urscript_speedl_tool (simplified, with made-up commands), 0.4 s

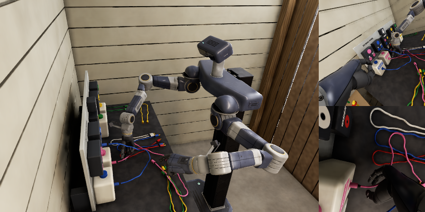R -195 940 989, -11 58 -80, 12 81 57, 20, tips 15 29 124, 24 64 125, 6 65 125, -10 40 66, -22 40 60. L 69 679 642, -21 94 27, 88 30 -37, 0, tips 32 -78 94, 29 -110 121, 5 -40 64, -10 -38 58, -22 -38 54. Base. Camera 1014, 1 51 86, 100 -2 0

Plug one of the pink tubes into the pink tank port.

right: speedl(in_tool([-0.009, 0.002, -0.013, 0.00, 0.00, 0.00]), a=5)
right: rq_move(202)
right: set_thumb([0.000, 0.000, 0.000])
right: set_index([0.000, 0.000, 0.000])
right: set_middle([0.000, -0.003, 0.002])
right: set_ring([0.000, 0.000, 0.000])
right: set_little([0.000, 0.000, 0.000])
left: speedl(in_tool([0.000, 0.000, 0.000, 0.00, 0.00, 0.00]), a=5)
left: rq_move(255)
left: set_thumb([0.000, 0.000, 0.000])
left: set_index([0.000, 0.000, 0.000])
left: set_middle([0.000, 0.000, 0.000])
left: set_ring([0.000, 0.000, 0.000])
left: set_little([0.000, 0.000, 0.000])
set_base([0.000, 0.000, 0.000])
